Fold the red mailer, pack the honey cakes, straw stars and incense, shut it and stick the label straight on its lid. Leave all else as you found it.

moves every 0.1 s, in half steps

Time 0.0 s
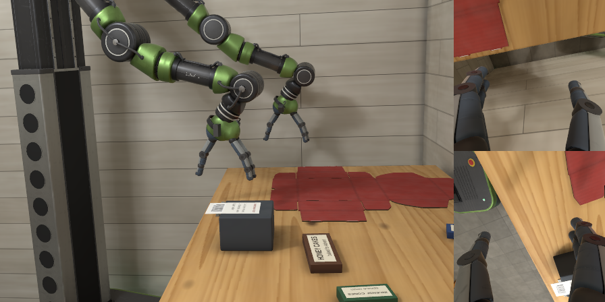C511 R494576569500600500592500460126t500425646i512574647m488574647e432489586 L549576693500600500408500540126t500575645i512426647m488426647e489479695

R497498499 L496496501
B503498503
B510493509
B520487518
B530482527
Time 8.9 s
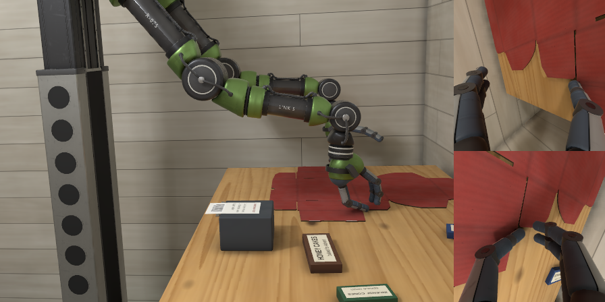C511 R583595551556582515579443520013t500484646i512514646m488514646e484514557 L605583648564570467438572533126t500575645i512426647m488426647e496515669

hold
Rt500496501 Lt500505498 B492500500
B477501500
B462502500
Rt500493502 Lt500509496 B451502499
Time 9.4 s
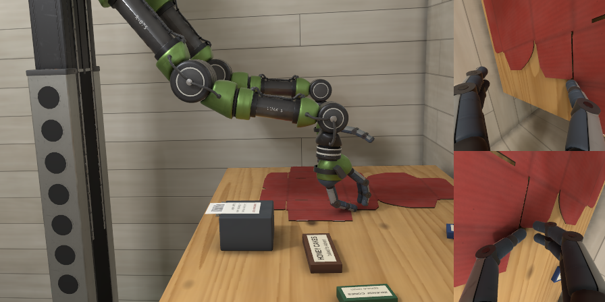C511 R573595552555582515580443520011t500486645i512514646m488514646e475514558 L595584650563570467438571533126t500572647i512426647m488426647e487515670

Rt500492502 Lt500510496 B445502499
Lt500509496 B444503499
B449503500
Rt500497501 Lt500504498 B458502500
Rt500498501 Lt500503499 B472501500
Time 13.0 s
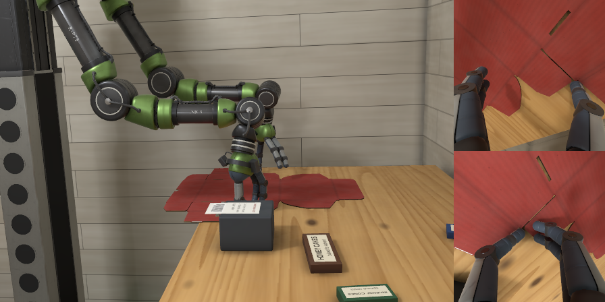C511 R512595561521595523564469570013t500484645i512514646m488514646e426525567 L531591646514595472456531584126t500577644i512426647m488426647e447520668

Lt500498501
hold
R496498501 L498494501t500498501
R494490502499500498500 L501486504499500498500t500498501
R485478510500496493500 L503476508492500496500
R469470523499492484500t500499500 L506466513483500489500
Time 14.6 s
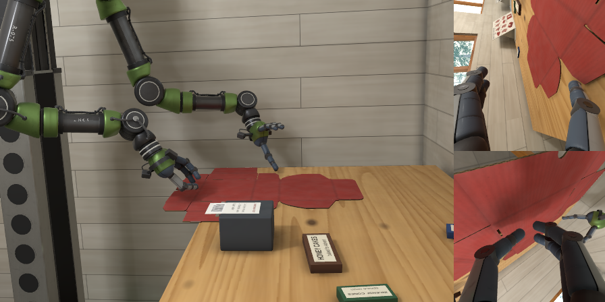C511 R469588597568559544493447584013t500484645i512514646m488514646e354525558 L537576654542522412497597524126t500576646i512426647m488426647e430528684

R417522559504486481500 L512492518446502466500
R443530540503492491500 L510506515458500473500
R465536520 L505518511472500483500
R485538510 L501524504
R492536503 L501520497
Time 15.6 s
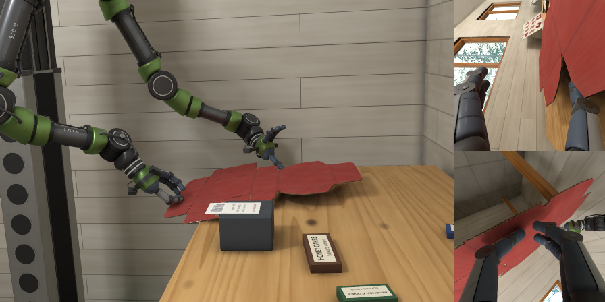C511 R459599604569555548486446583012t500485645i512514646m488514646e355523546 L542579649542492410513599498126t500576646i512426647m488426647e441524687

R498496501t500499501 L522490442498500497500
R498488501 L515488454496500493500
R501474502500502500500 L506488470493500490500
R507462503502504499500 L497486485490502485500
R523456506503508498500 L492486498490502485500t500499500
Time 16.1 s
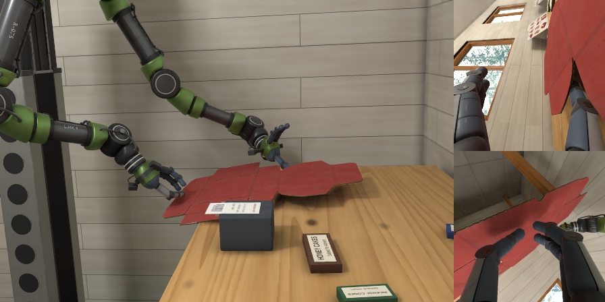C511 R460595604569555547487446583013t500484646i512514646m488514646e354522545 L545577642541487410519598494126t500576646i512426647m488426647e445522685

R546458508506516494500 L491488504492502488500
R569464510509524492500 L493492504496500493500
R589470511512530490500 L495496503498500497500
R598482510512530492500
R598494510510526493500 L498498501
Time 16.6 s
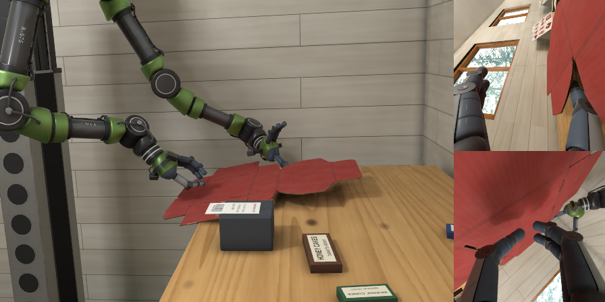C511 R477588606580547537499440580013t500484646i512514646m488514646e362527552 L543575642539481410524597490126t500575645i512426647m488426647e445522685

R586506508507518496500
R567518507505510497500t500500499
R541526504
R517530501
R504530499
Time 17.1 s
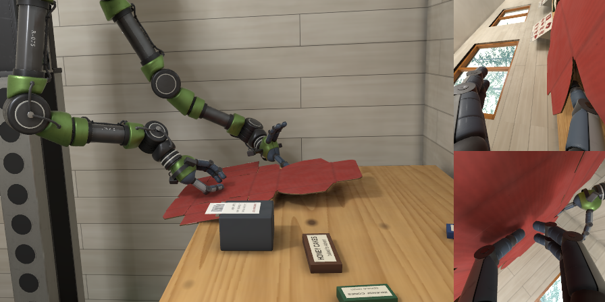C511 R489593607583545533503438578013t500484645i512514646m488514646e372530561 L544575642539481410524597490126t500575645i512426647m488426647e445522685

R499528498
R497524499
R498524501t500497502
R497520502
R497518502t500492504 Lt500498501
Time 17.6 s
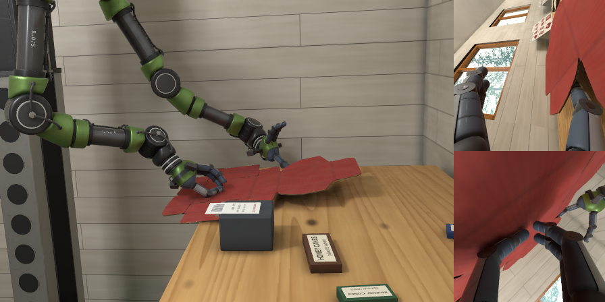C511 R489595606584544532502438579006t500491643i512514646m488514646e373531561 L543575642539481410524597490126t500576645i512426647m488426647e445522685

Rt500489504
Rt500488505 Lt500497501
Rt500486505
Rt500484505
Rt500483505 Lt500497501
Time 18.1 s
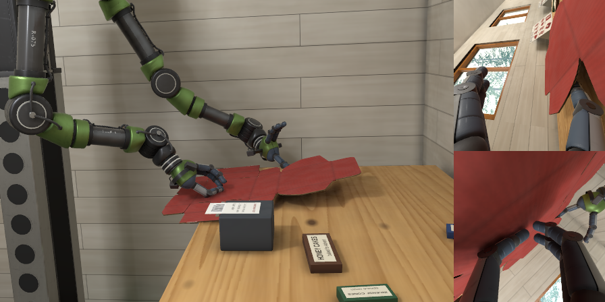C511 R489595607584545532503439579006t500491643i512514646m488514646e373531561 L543575642539481410524597490126t500576645i512426647m488426647e445522685

Rt500482506 L498496501
Rt500481506 L495492503498502497500
R497518502t500480506 L492484505496504491500
R498520501t500479506 L483472511495510482500
Rt500478506 L478460514495516477500t500497502
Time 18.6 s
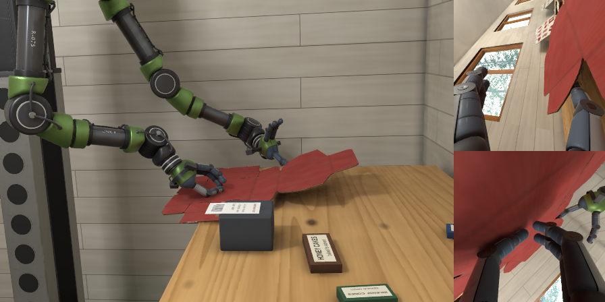C511 R489595607584544532502438579007t500490644i512514646m488514646e373531561 L541572643534477409530594487126t500576645i512426647m488426647e445522686

R498522501t500476506 L473448520494522476500
Rt500475506 L470442524495528477500
Rt500474506 L468438528495536482500
Rt500472506 L467436529497542485500i500501500m500501500
Rt500471506 L461438528501546490500t500492503i500505502m500505502
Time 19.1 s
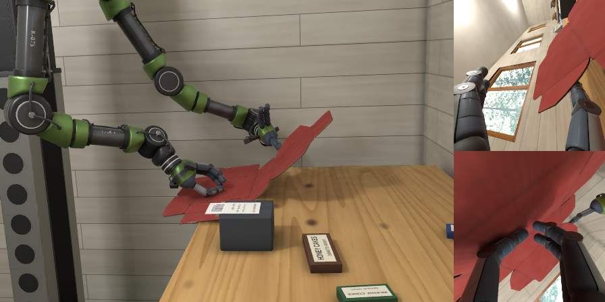C511 R489595607584543532502438578008t500489644i512514646m488514646e373531561 L533559649508471405539589476126t500577645i512427647m488427647e447521689

Rt500470506 L454440528503546493500t500484505i500510503m500510503
Rt500470506 L443450523502538496500t500472507i500519505m500519505
Rt500470506 L437458517503530498500t500472506i500519504m500519504
Rt500470505 L428472511503520501500t500471503i500520503m500520503
Rt500470505 L422482508503514501500t500480500i500514501m500514501
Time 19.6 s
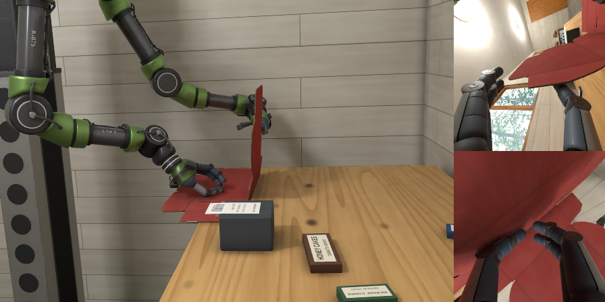C511 R489595607584544533502439579011t500486645i512514646m488514646e373531561 L521550653485473405535589470082t500548652i512449652m488449652e444522691

Rt500470505 L418496506503508501500t500484497i500511499m500511499
Rt500470505 L418504503503506501500i500507498m500507498
Rt500469505 L420514502506504501500t500488494i500511496m500511496
L422522501507504503500t500513494i500496495m500496495
L428532499511504505500t500527494i500485496m500485496
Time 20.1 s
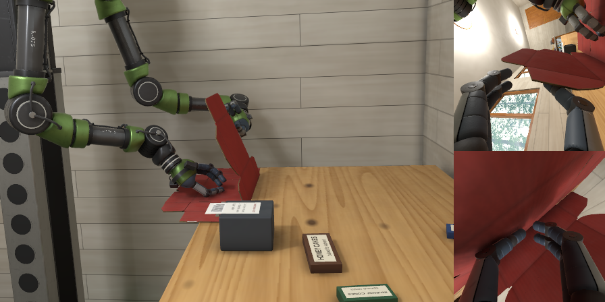C511 R489595607584544533502438579011t500486645i512514646m488514646e373531561 L503551655482477404533590472051t500532646i512464648m488464648e428529688

Rt500468505 L437538498514502507500t500539494i500477498m500477498
L450538497514502507500t500532494
L462532496512500507500t500522496
L478522495508500504500
Rt500468504 L489514498505500504500t500504500
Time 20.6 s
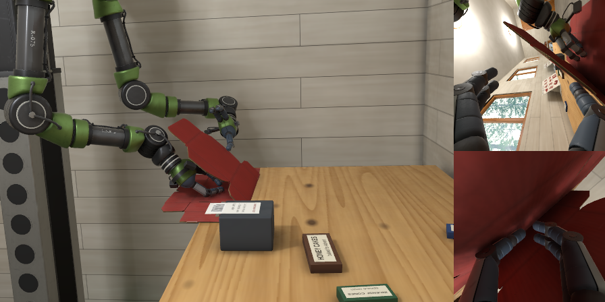C511 R489594608584543533502438578012t500485645i512514646m488514646e373531561 L492558654482485403529593480116t500575640i512441647m488441647e418531685

Lt500499502i500499500m500499500
Lt500495503
Rt500468504 Lt500492503
Lt500491503
Rt500467504 Lt500492503
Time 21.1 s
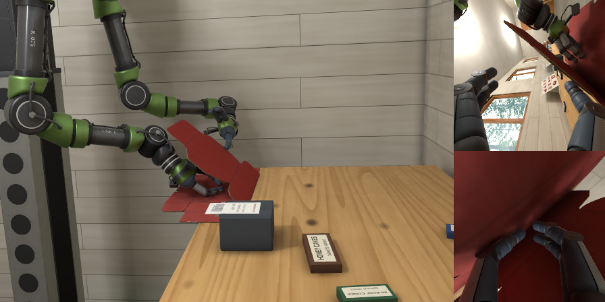C511 R489594608584543533501438578012t500485645i512514646m488514646e373531561 L491559654482486403529594481109t500566644i512441647m488441647e417531685

Lt500493502
Lt500494501
L505502497
L507504496t500497500
L507504496
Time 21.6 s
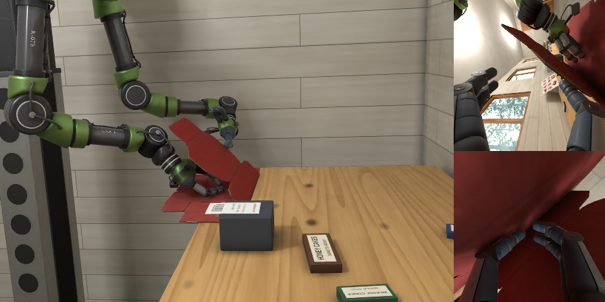C511 R489594608584543533501438578012t500485645i512514646m488514646e373531561 L492559654482486403529594481101t500559646i512441647m488441647e417531685

hold
Lt500501500
Lt500502500
hold
L505500497t500501500i500501500m500501500
L516496495497502499500t500493501i500505501m500505501
R498524494 L532490494493504497500t500485500i500512501m500512501
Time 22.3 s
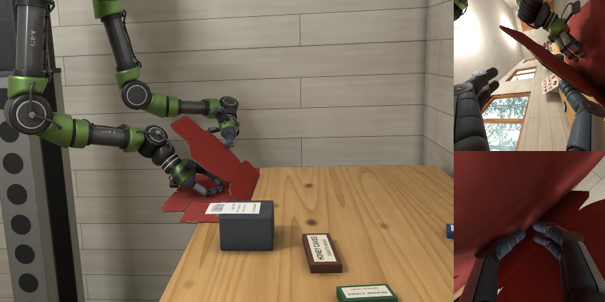C511 R489594608584543533501438578013t500485646i512514646m488514646e373531561 L493558654481485403529594480095t500556646i512443647m488443647e418531685

R498522494 L554482491489506495500t500473499i500520501m500520501
L574474489486506493500t500473497i500522499m500522499
R500522493 L591474486484502494500t500510499i500496499m500496499
L600478485485500495500t500516500i500494499m500494499
L604490484489496498500t500523499i500490499m500490499
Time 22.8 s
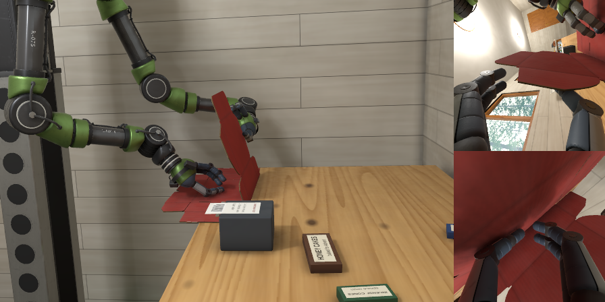C511 R489594608584543533502438578014t500484646i512514646m488514646e373531561 L510553651478475406532589469077t500548646i512454647m488454647e435526689

Rt500469504 L606502483494494499500t500510499i500499500m500499500
R500522493 L602516481497490499500t500506499
R500520493 L597526480500484500500t500495500i500503500m500503500
R500510493 L584538483504476502500
R500500493501500504500 L570542494507470503500t500493501i500505500m500505500
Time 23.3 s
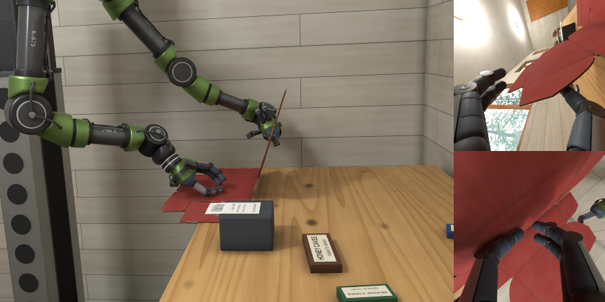C511 R489594608584544533502438578016t500481647i512514646m488514646e373531561 L531558648488473404535589470078t500550645i512455647m488455647e458513691

R504488488500498512500t500471503 L551538519508468502500t500493501
R506482484503498522500 L531530544509474503500t500494500i500505500m500505500
R511482481504494536500t500481501 L504520564510486508500t500495500i500504500m500504500
R516486480505492544500t500488501 L479512566513496516500t500495500i500505500m500505500
R517490482505490547500t500495500 L458510549518498524500t500495500i500504500m500504500
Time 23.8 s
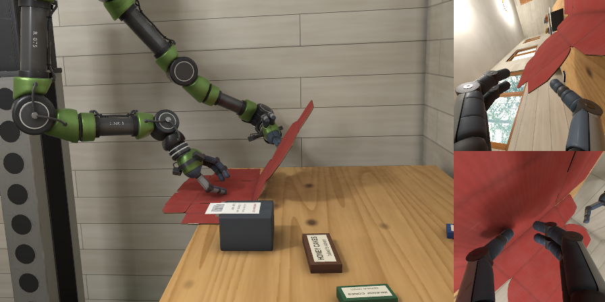C511 R492590605571560536513438577033t500464649i512514646m488514646e374531564 L535564658502480402533593482063t500542645i512462647m488462647e458513695

R515494483506492546500t500501500 L444510527524496530500t500495500
R515494483505492544500t500505500 L432510509532494534500t500495500i500504500m500504500
R518492481507492548500t500509499 L421510499538488540500t500495500
R521492481507490551500t500514498 L409512493543480544500t500494499i500505499m500505499
R521496481507490551500t500514497 L400514487547472546500t500496500i500504500m500504500
